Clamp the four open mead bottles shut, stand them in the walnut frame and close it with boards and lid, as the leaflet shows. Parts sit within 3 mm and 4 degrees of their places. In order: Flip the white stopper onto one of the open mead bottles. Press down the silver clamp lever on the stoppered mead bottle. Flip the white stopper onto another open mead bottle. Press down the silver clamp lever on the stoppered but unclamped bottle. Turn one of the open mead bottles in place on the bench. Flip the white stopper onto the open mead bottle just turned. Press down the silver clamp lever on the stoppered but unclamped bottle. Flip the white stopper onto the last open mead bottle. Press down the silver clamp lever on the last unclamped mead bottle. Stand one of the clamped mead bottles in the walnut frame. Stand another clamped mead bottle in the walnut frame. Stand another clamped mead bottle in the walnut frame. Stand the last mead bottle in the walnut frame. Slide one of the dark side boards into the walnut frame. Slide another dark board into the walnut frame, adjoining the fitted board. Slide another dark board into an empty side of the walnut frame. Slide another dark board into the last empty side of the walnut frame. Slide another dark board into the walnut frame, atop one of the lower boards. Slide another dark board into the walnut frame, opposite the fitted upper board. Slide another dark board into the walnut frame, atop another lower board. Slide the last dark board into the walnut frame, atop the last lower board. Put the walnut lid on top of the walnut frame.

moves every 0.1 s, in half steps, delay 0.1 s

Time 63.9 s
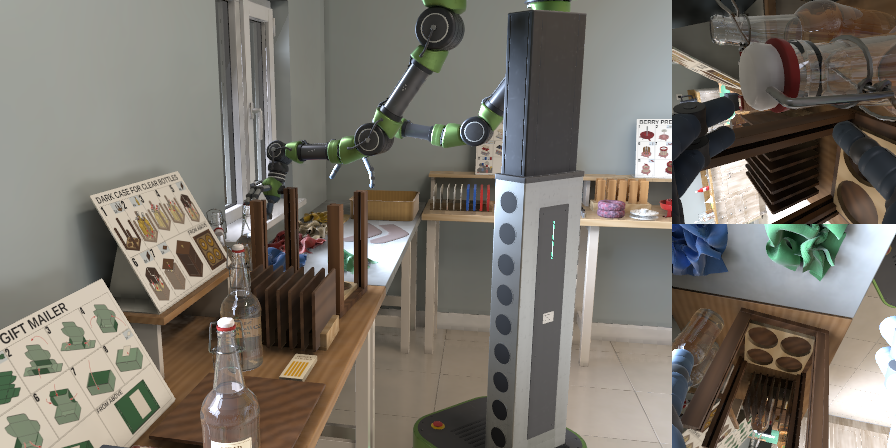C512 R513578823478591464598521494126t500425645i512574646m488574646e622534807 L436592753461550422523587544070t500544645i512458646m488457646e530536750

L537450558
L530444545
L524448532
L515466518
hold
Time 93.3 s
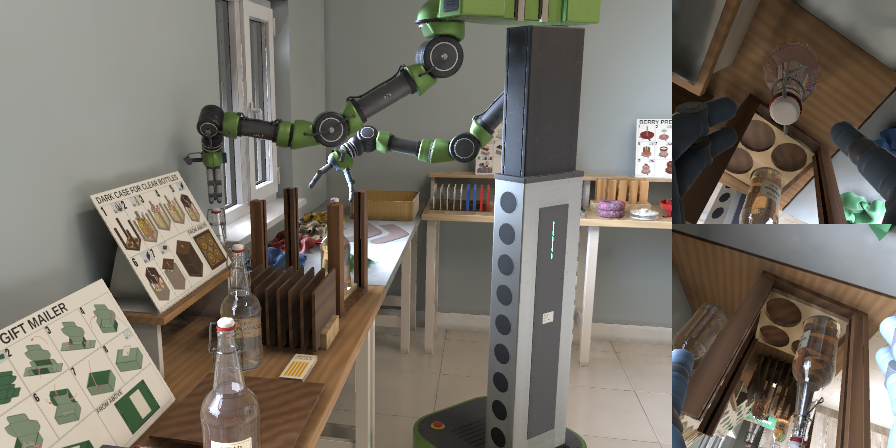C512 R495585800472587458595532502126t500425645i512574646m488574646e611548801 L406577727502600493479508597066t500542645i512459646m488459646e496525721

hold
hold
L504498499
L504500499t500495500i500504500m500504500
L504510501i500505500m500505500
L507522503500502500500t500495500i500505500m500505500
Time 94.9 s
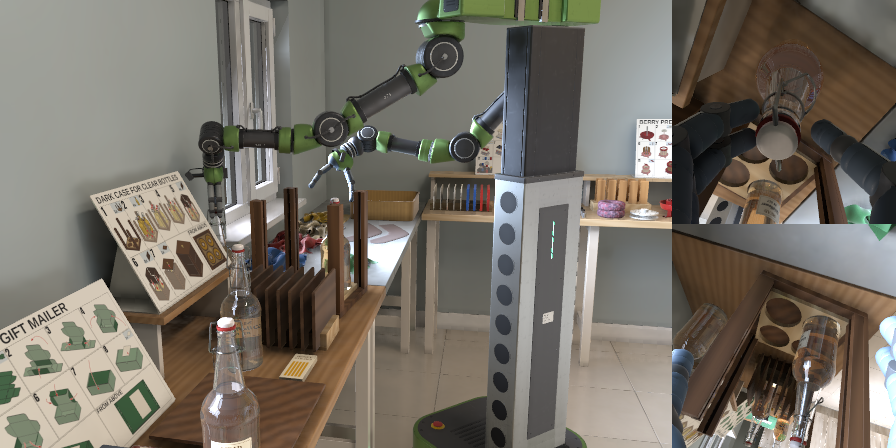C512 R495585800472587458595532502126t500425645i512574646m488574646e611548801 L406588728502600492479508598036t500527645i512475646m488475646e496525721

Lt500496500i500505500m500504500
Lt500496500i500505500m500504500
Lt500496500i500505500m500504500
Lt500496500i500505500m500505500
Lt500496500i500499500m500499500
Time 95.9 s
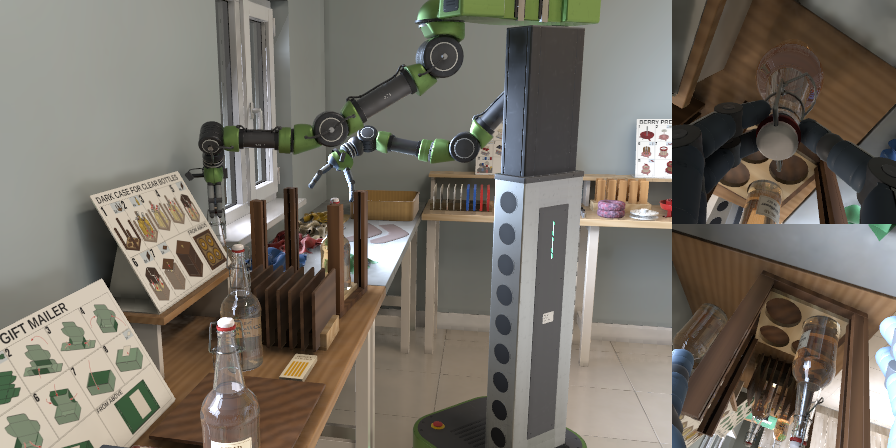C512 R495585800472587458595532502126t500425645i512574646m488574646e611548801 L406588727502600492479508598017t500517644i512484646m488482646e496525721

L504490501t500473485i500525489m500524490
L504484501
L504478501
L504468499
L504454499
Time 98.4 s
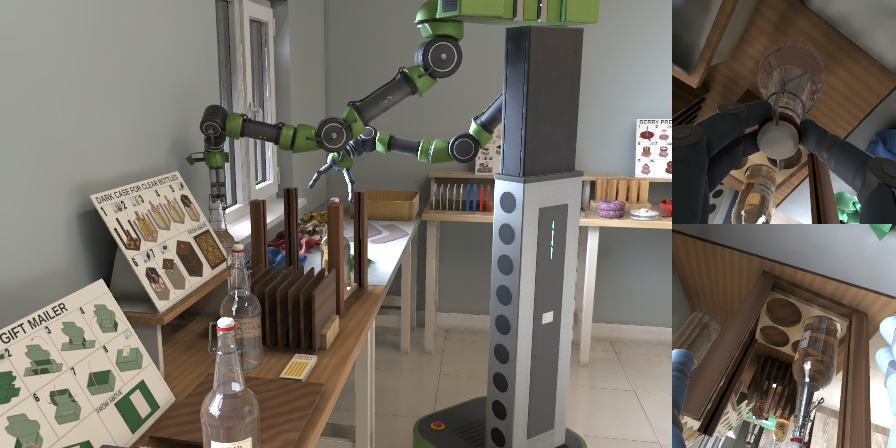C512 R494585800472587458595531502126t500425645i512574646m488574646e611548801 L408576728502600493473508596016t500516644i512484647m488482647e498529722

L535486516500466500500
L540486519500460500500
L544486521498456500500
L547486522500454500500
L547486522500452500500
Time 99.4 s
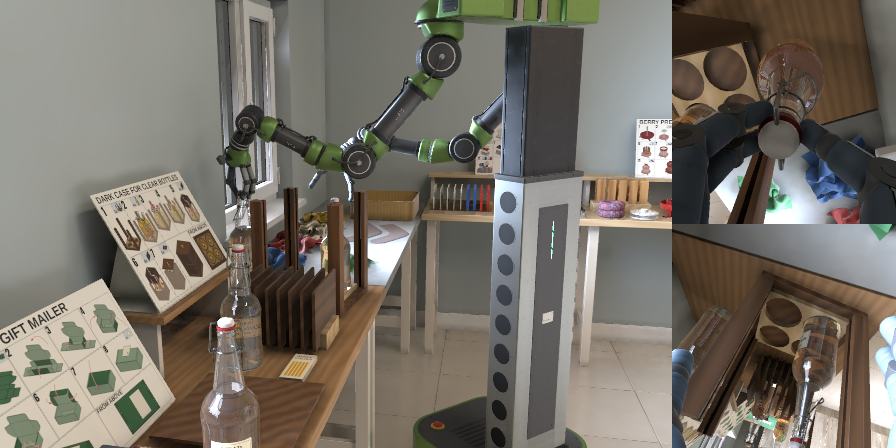C512 R495585800472587458595531502126t500425645i512574646m488574646e611548801 L427576738506600496419508558016t500517644i512484647m488483647e519551729

L568488514498474500500
L572486514500480500500
L575486513500486500500
L579486510
L581488510
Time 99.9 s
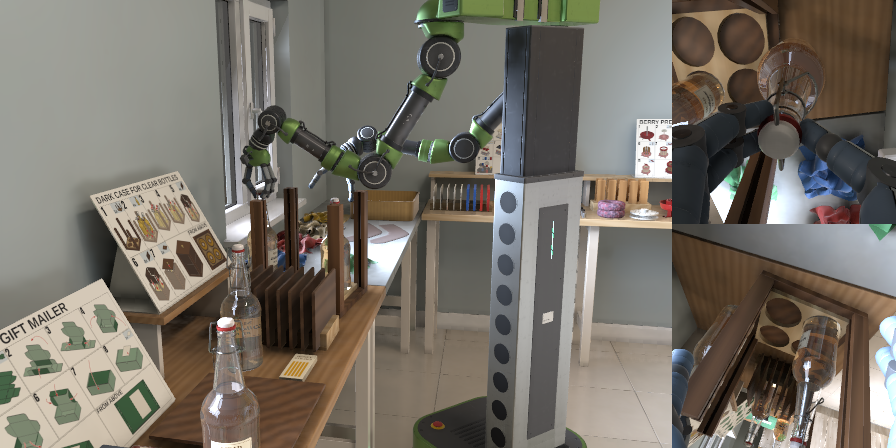C512 R495585800472587458595531502126t500425645i512574646m488574646e611548801 L442576741506600496411507546016t500517644i512484647m488483647e532559730

L583488510
L581488512
L579486512
L575488511
L569488510
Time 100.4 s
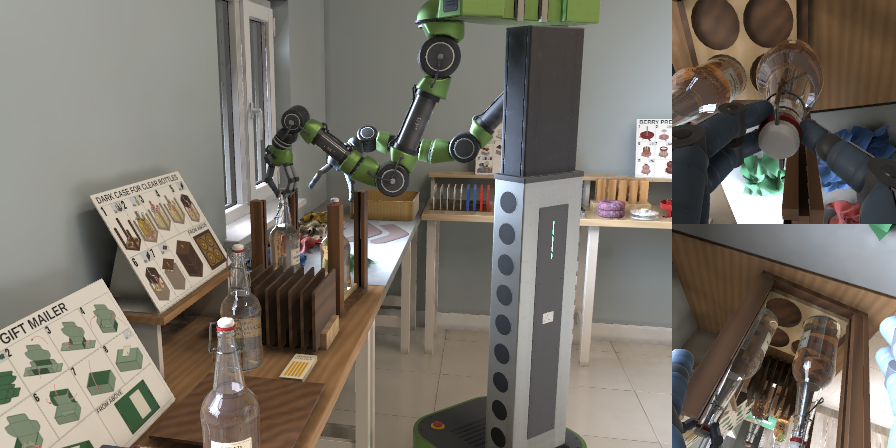C512 R495585800472587458595531502126t500425645i512574646m488574646e611548801 L459576744506600496411507546016t500517644i512485647m488483647e545565731

L561490510
L550490507
L542492507
L531492505
L523494502
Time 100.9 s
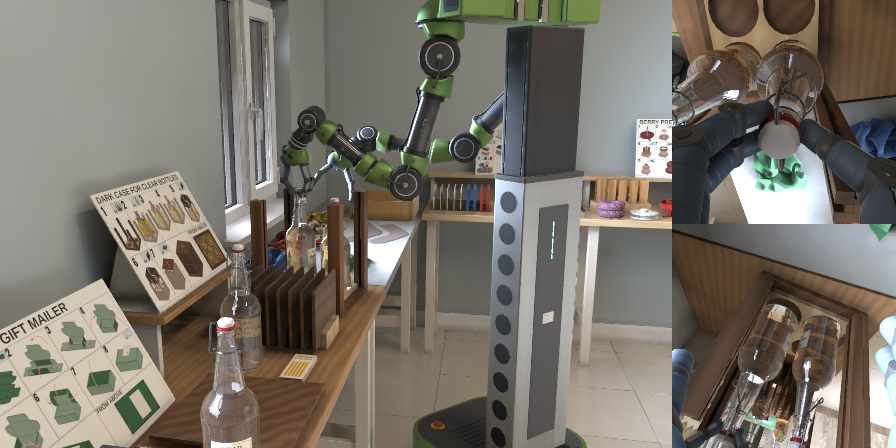C512 R495585800472587458595531502126t500425645i512574646m488574646e611548801 L469577745507600496411508546016t500517644i512485647m488483647e553567730

L514494501
L510494500
hold
L504490499
L504490499
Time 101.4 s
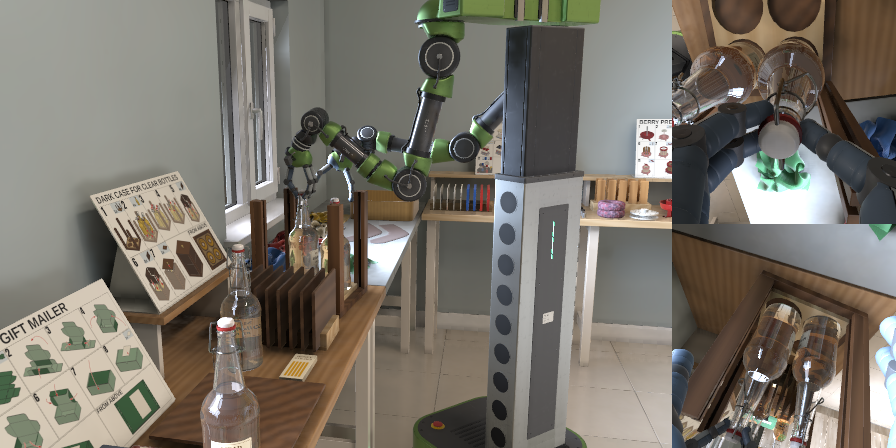C512 R495585800472587458595531502126t500425645i512574646m488574646e611548801 L471578746507600496411508546016t500517644i512485647m488483647e555568730

hold
hold
hold
hold
hold
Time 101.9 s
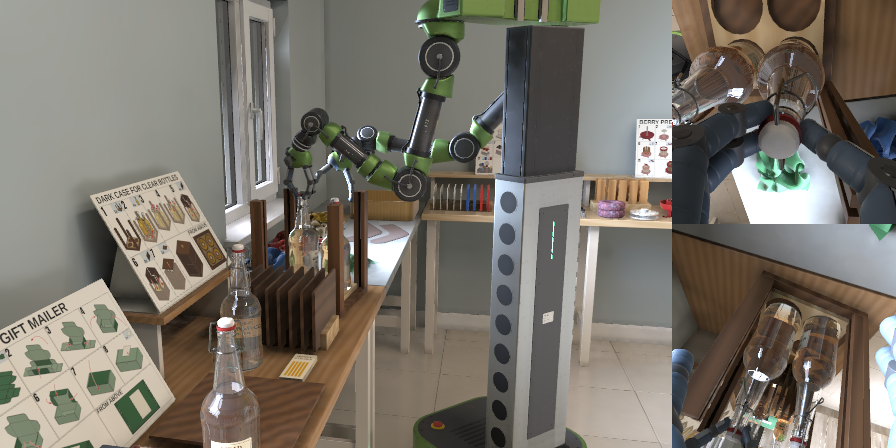C512 R495585800472587458595531502126t500425645i512574646m488574646e611548801 L471579746507600496411508546016t500517644i512485647m488483647e556568730

L504488499
L502490500
hold
hold
hold
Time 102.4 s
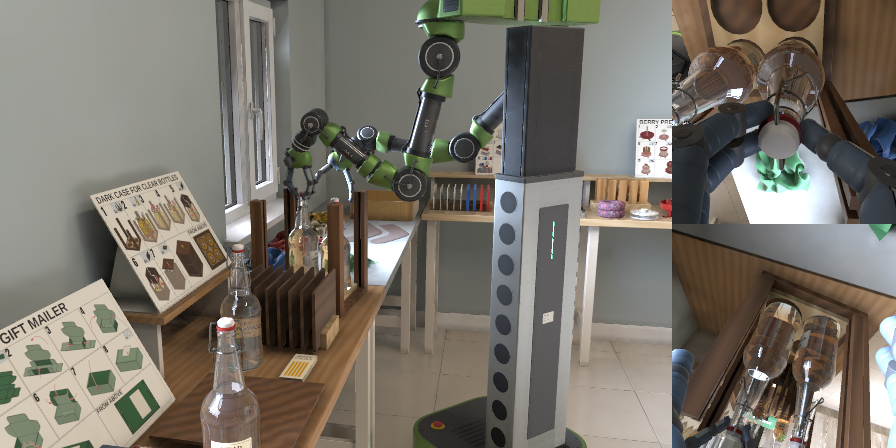C512 R495585800472587458595531502126t500425645i512574646m488574646e611548801 L471579746507600496411508546016t500517644i512485647m488483647e556568730

L504490499
L502494500
L502498500
L502500500t500474487i500525487m500525488
L502500500
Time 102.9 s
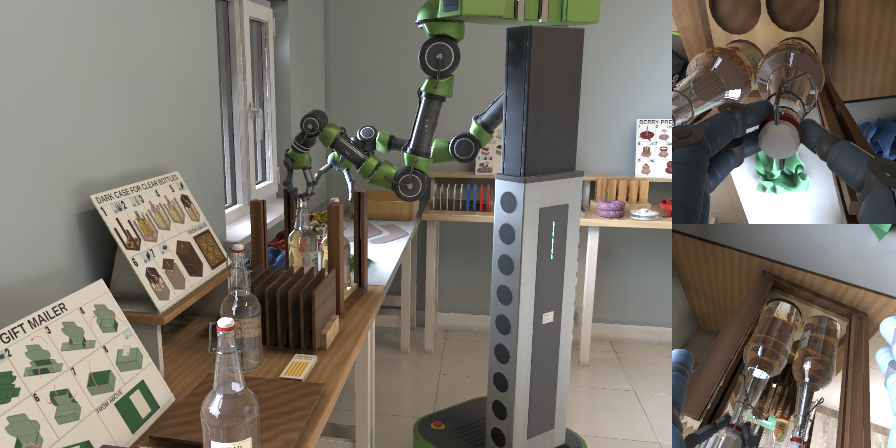C512 R495585800472587458595531502126t500425645i512574646m488574646e611548801 L470580746507600496411508546016t500517644i512485647m488483647e556568730

L502500500500502500500
L502500500
L502498500
L504498499
L504496499
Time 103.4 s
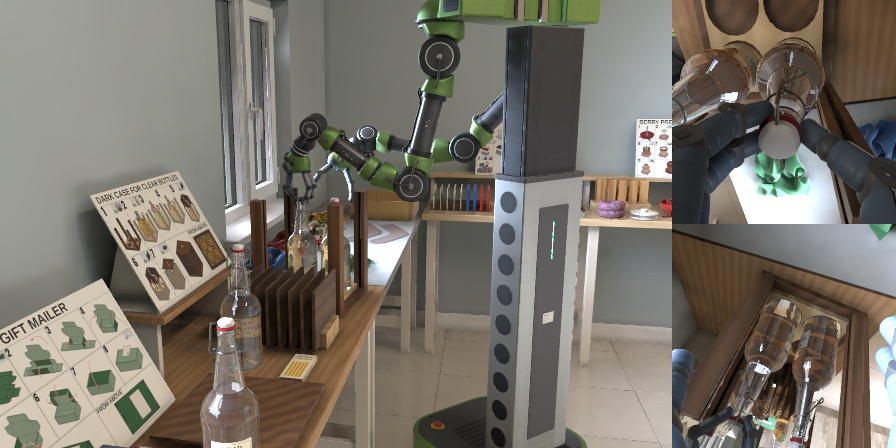C512 R495585800472587458595531502126t500425645i512574646m488574646e611548801 L470583746507600496412508547016t500517644i512485646m488483646e557568730

L504496499
L504496499
hold
R504498499
hold
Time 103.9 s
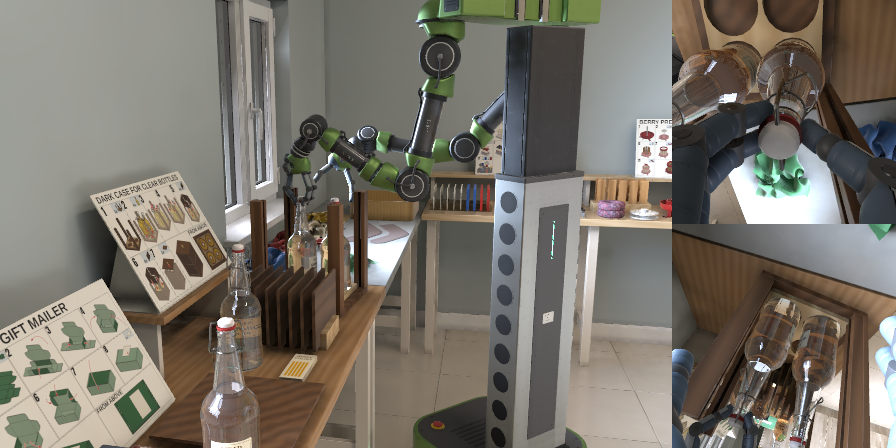C512 R495585800472587458595532502126t500425645i512574646m488574646e611548801 L470584746507600496412508546016t500517644i512485646m488483646e557568730

hold
L504504501t500486495i500513495m500513495
Lt500501500i500501500m500501500
Lt500502500i500499500m500499500
L504504499t500502500i500498500m500498500
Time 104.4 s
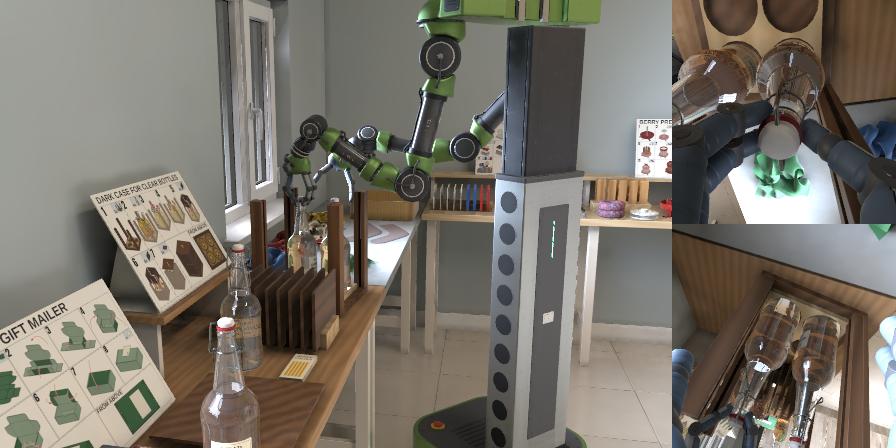C512 R495585800472587458595532502126t500425645i512574646m488574646e611548801 L470584746507600496412508546019t500519645i512484647m488482647e557568730

Lt500503500i500497500m500496500
Lt500508500i500491500m500492500
Lt500514500i500484499m500487499
Lt500510501m500490500
Li500493500
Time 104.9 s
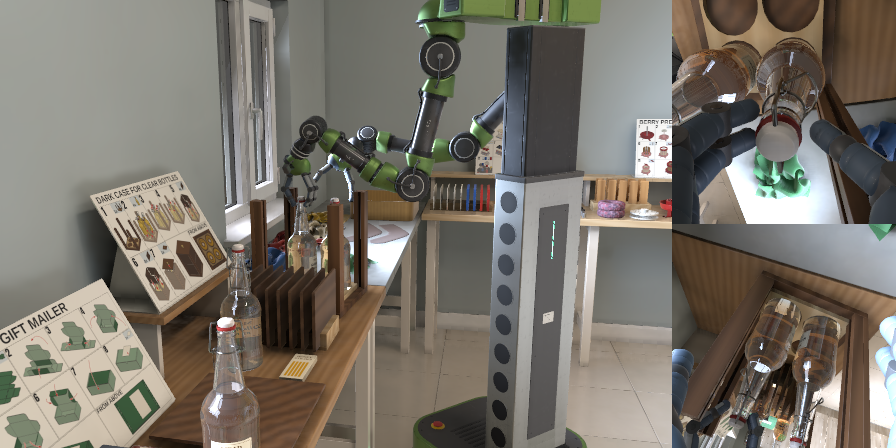C512 R495585800472587458595532502126t500425645i512574646m488574646e611548801 L470584746507600496412508547045t500531645i512469646m488470646e557568730

hold
L504492499t500501500
L504480499i500501500
L502470500
L502464500
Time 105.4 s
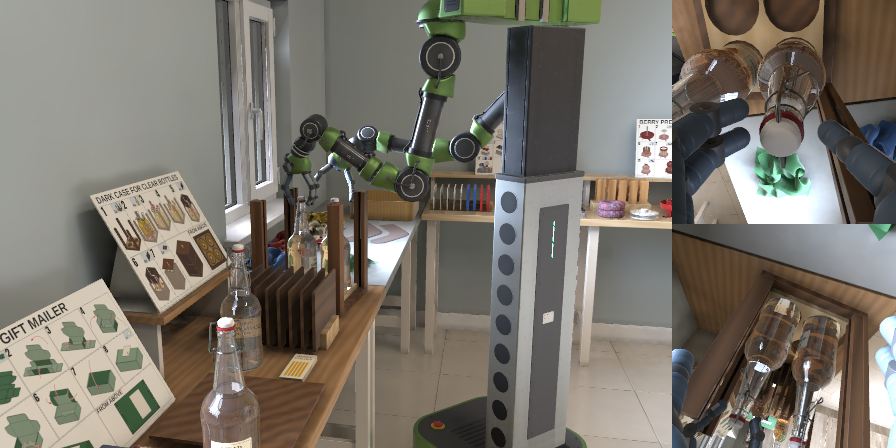C512 R495585800472587458595532502126t500425645i512574646m488574646e611548801 L470582746507600496412508546048t500533646i512468647m488468647e556568730

L504462499
L504462499
L504470499
L502482500
hold
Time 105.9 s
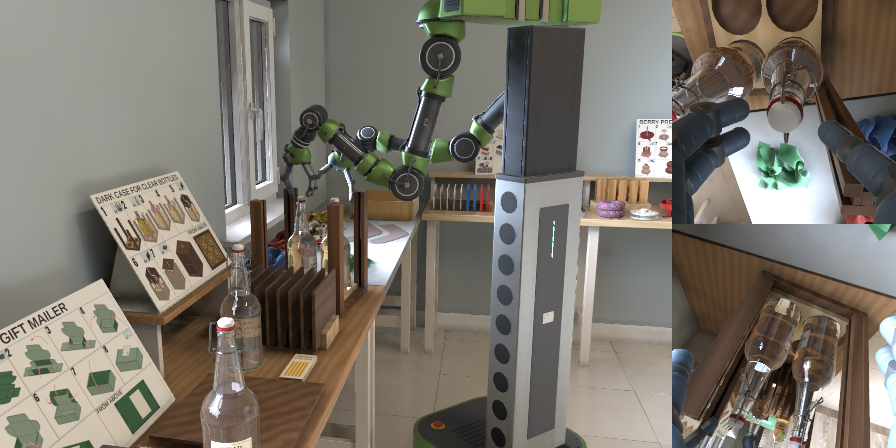C512 R495585800472587458595532502126t500425645i512574646m488574646e611548801 L470576746507600496412508546048t500533646i512468647m488468647e553567731

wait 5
L502498500
hold
hold
R495486495502498502500 L502486498498504500500t500508500i500492500m500491500
R488472490507496505500 L501474496494510501500t500509500i500491500
R477452484514494508500 L498474488484524503500m500492500
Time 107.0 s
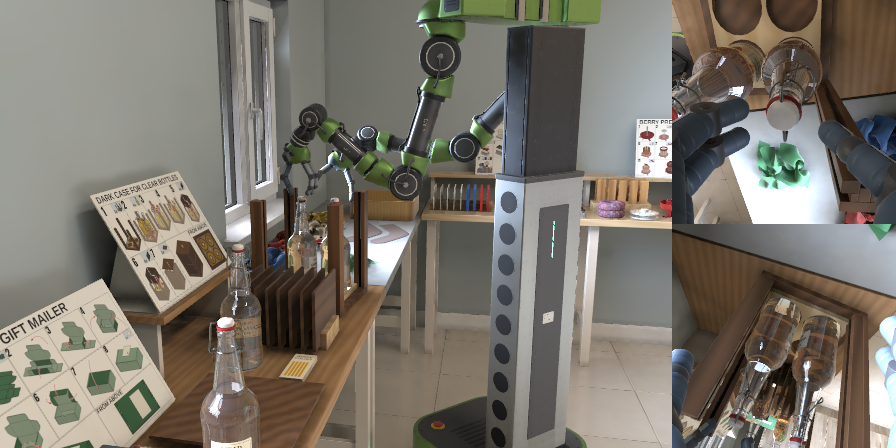C512 R494584800472587459595532503126t500425645i512574646m488574646e610547801 L470574746507600495412508547056t500537646i512464647m488465647e551567731

R468436479518492511500 L495484481474538503500
R457416473523490514500 L491494473466550502500
R452406470525488516500 L488498466462556503500
R452408470525490514500 L485500460462560503500
R459418473522490512500 L484502454462560503500
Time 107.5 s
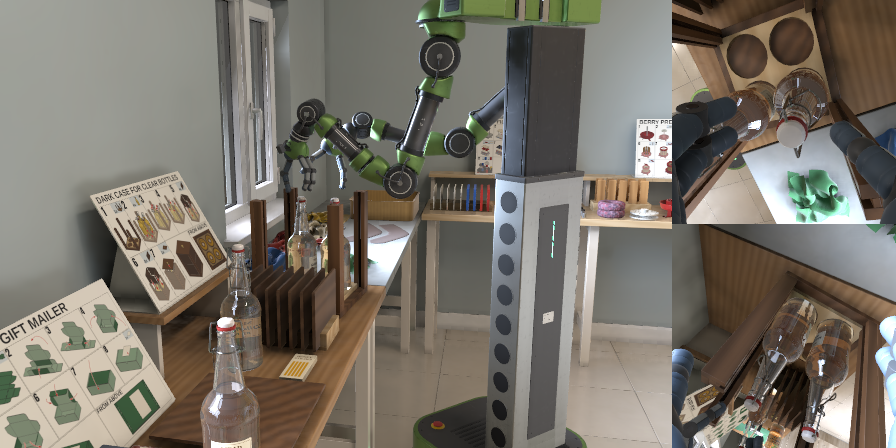C512 R486570796467589469591538513126t500425645i512574646m488574646e605543798 L468572741501597475429518568066t500542646i512459647m488459647e548566732

R468436477518492511500 L483502450462560503500
R479452483514494508500 L483504448460560503500
R490472492 L482504446460560501500
L482504446462558501500
R502494498500500502500 L480504445462558501500
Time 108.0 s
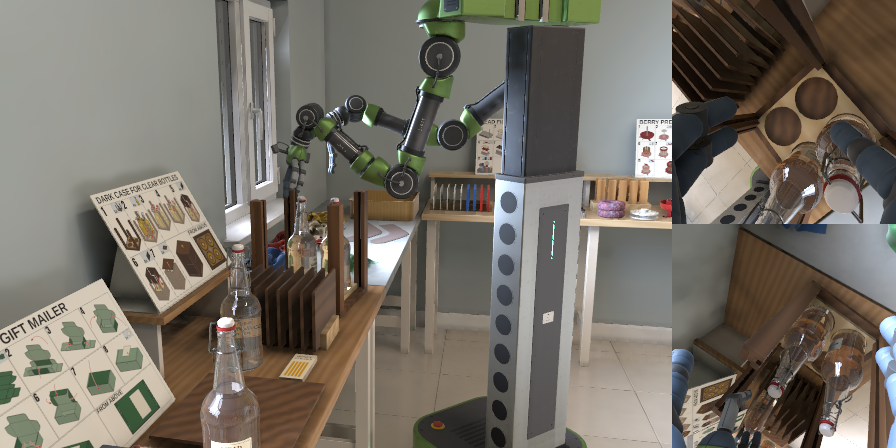C512 R479557792462590479587542524126t500425645i512574646m488574646e598536796 L462573728480584449468543584066t500542646i512459647m488459647e551567731

L480504443462560501500
L480506443461560499500
R504498499 L481504440463558496500
L482504442465558496500
L482504442464556494500
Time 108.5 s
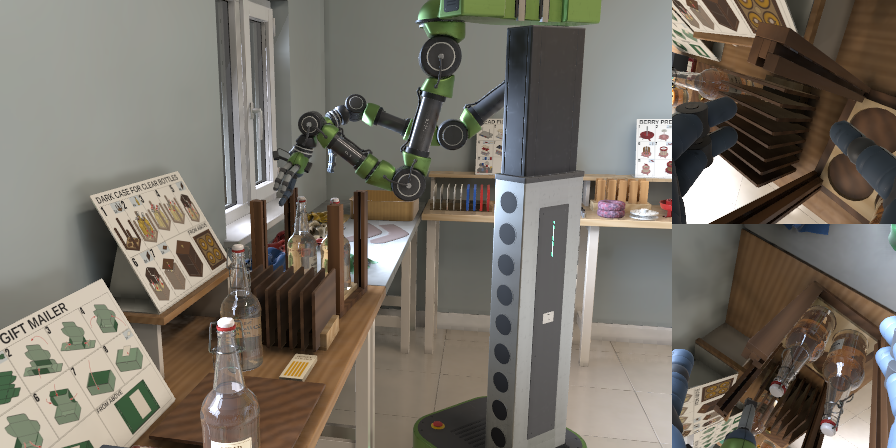C512 R478557791462590479587543524126t500425645i512574646m488574646e598536795 L457574717458570442502565576066t500542646i512459647m488459647e555568729

L482502444466556494500
L482500444466556492500
L484500444468554490500
L484500442468554490500
L484498444469554487500
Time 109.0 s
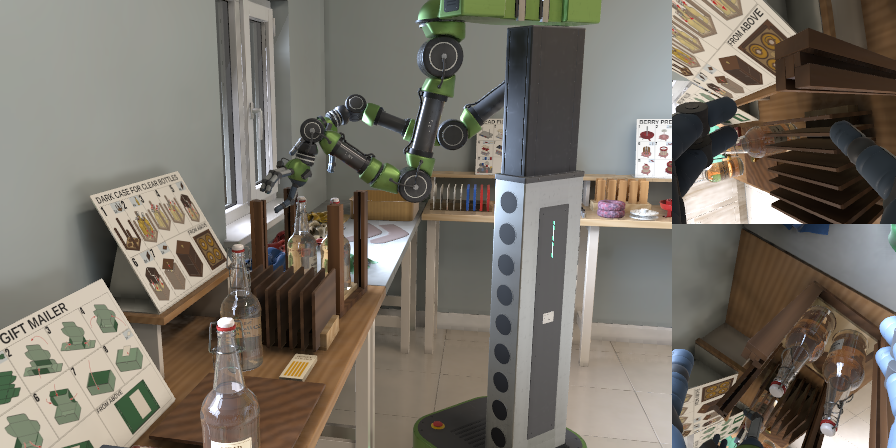C512 R478557792462590479587543524126t500425645i512574646m488574646e598536796 L452574704437558448534580549066t500542646i512459647m488459647e557568727

L484496444469554485500
L484494446469552483500
L484494446471552483500
L484492446470552481500
L484490444472552479500
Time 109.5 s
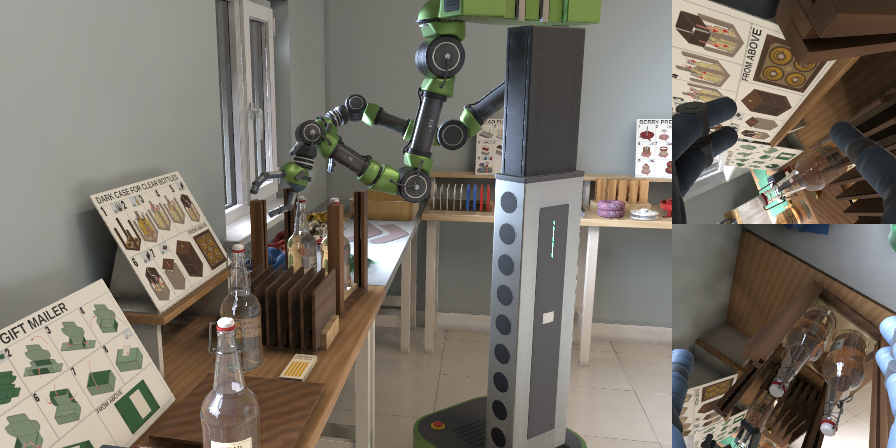C512 R478557792462590479587543524126t500425645i512574646m488574646e598536796 L447574691425556465558581506066t500542646i512459647m488459647e554567723

L486490444471552477500
L484486444473552474500
L484486444473552472500
L484484444472552470500
L486484444474550470500
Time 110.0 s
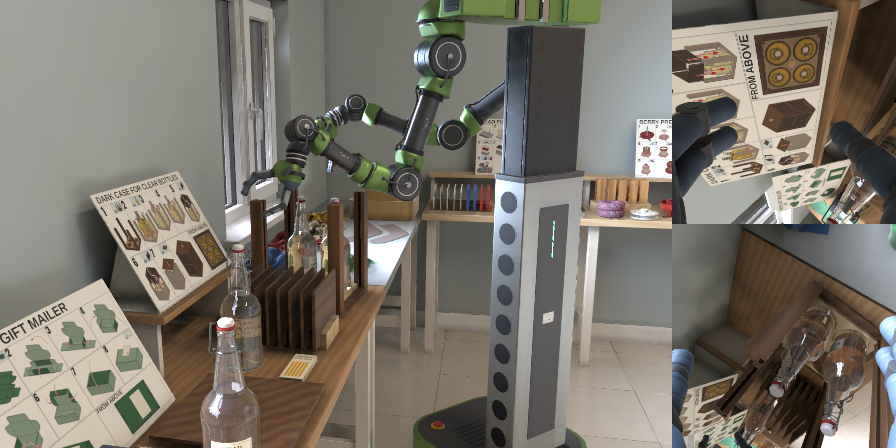C512 R478557791462590479587543524126t500425645i512574646m488574646e598536796 L443572679426565483566566465066t500542646i512459647m488459647e544564717

L487482448474548470500
L488484455479542473500
L492488467484534478500
L496492480490520488500
hold
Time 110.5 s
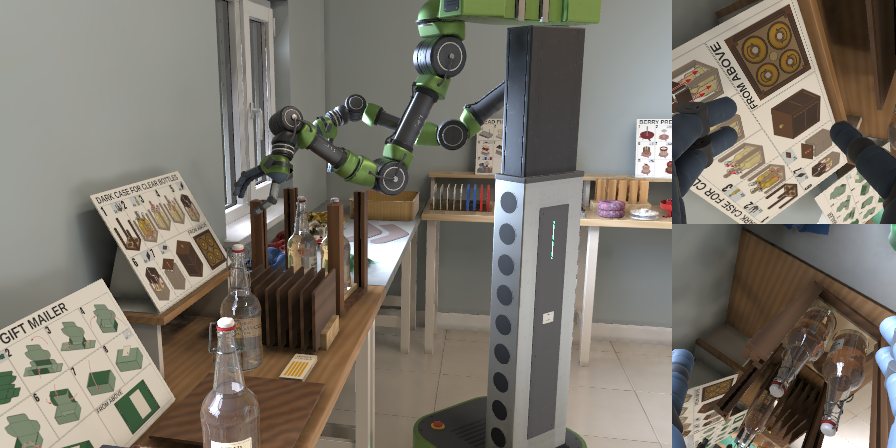C512 R478557791462590479587543524126t500425645i512574646m488574646e598537796 L440570670436577494562546436066t500542646i512459647m488459647e536560712

hold
hold
hold
B493503500
B481508501
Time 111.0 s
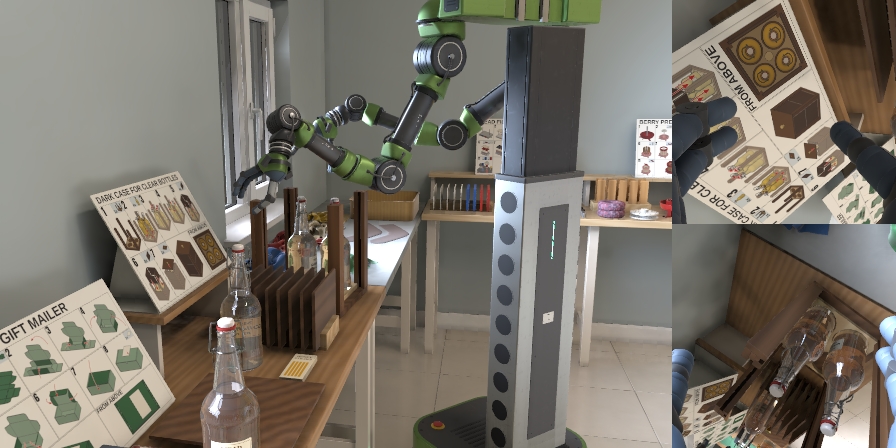C512 R478557792462590479587543524126t500425645i512574646m488574646e598537796 L440569669438578495560543433066t500542646i512459647m488459647e535559712

B468514501
B457519502
B449522503
B445523503
B445524503
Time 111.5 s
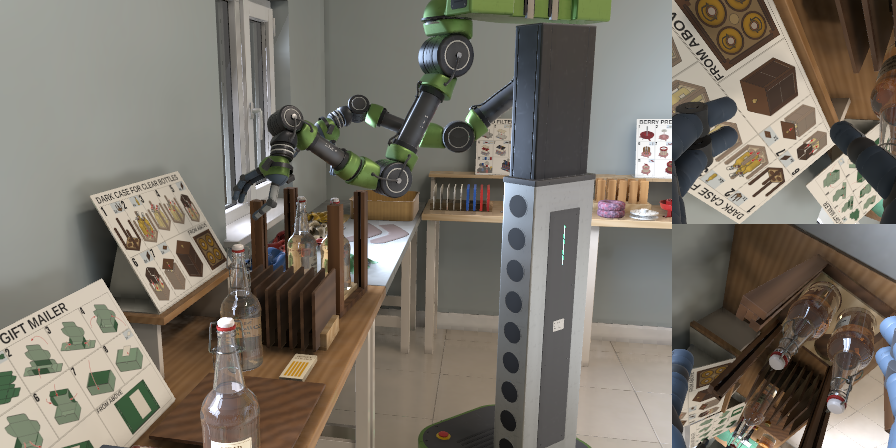C512 R481557767462590479587543525126t500425645i512574646m488574646e602537769 L444570644438578494561543433066t500542646i512459647m488459647e539559684

B448522503
B455519502
B465515502
B478510501
B491504501
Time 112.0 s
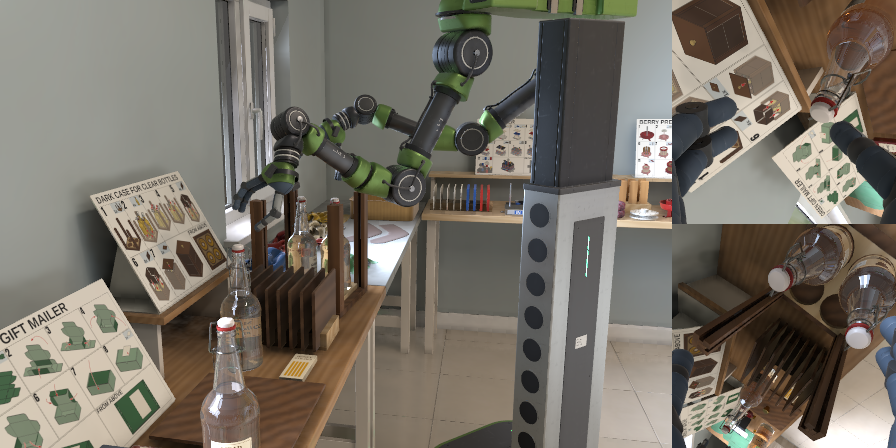C512 R485556740462590479587543525126t500425645i512574646m488574646e605537746 L448569616438578494561543434066t500542646i512459647m488459647e542559661

hold
hold
hold
hold
hold
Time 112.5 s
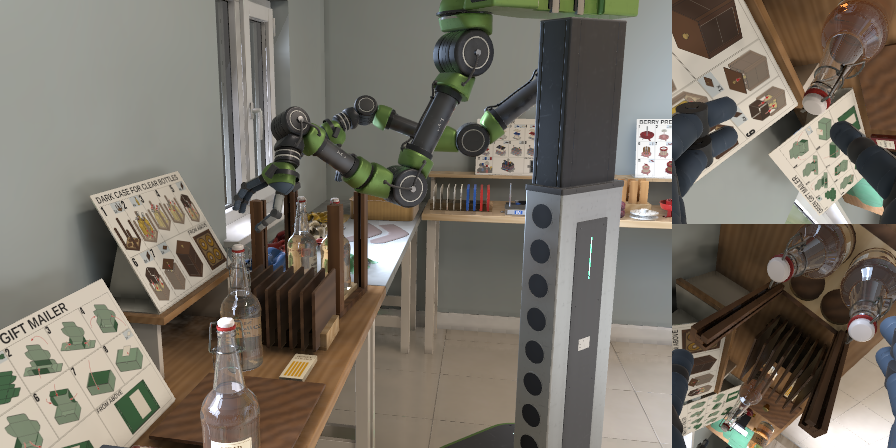C512 R485557741462590478587543525126t500425645i512574646m488574646e605536746 L448569617438578493561543434066t500542646i512459647m488459647e542559661

L505498491
hold
hold
hold
hold
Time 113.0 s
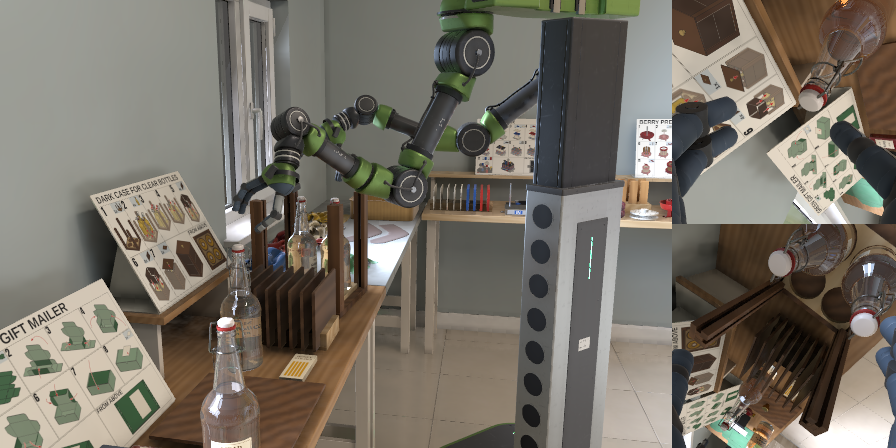C512 R485557739462590478587543525126t500425645i512574646m488574646e605536745 L448569616438578494561543434066t500542646i512459647m488459647e542559660

hold
L501500494499508494500
L496500489497516484500
L489502484495528472500
L482504481496538464500
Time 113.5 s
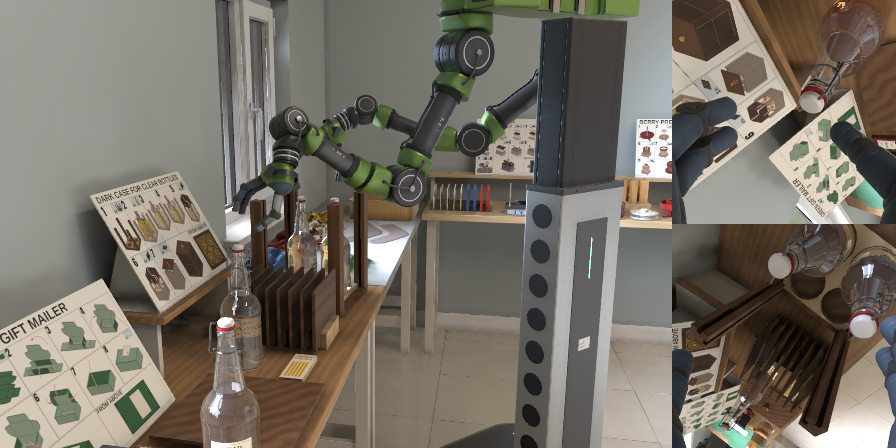C512 R485557739462590478587543525126t500425645i512574646m488574646e605537745 L448570615442582496559539430066t500542646i512459647m488459647e539557659

L480506479495544458500
L480506477494548454500
L479506475492550453500
L480506477492550453500
L482508479494548454500
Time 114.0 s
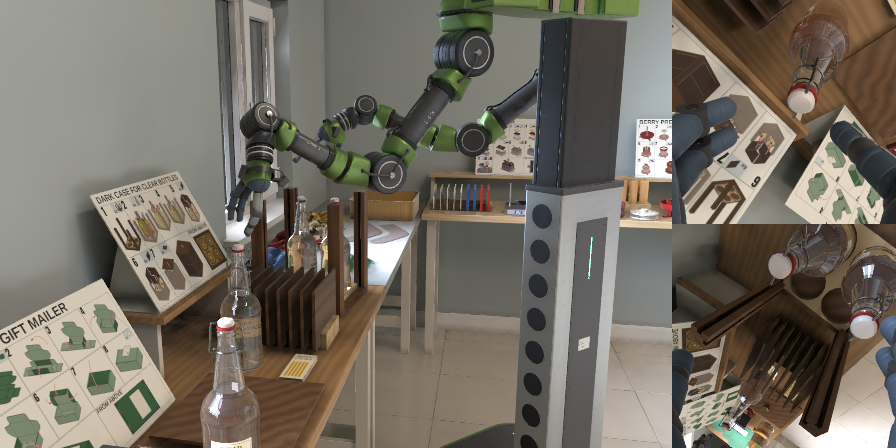C512 R485557739462590478587543525126t500425645i512574646m488574646e605537745 L443572611474596507541518410066t500542646i512459647m488459647e524545653

L487512484495544458500
L492524489495530472500
L497534496
L502530498
hold
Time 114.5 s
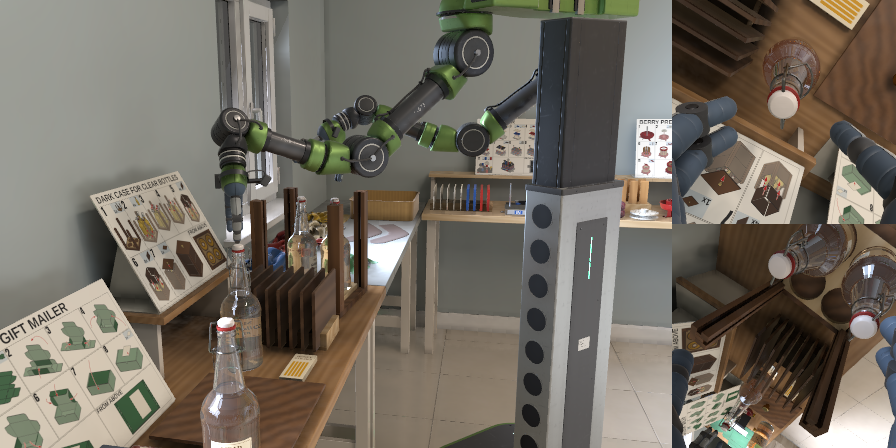C512 R485557739462590478587543525126t500425645i512574646m488574646e605537745 L441577608499600508521508402066t500542646i512459647m488459647e517538651

L504502499
R504498499
hold
L504500499t500496500i500504500m500504500
L506510501500496500500t500495500i500505500m500505500
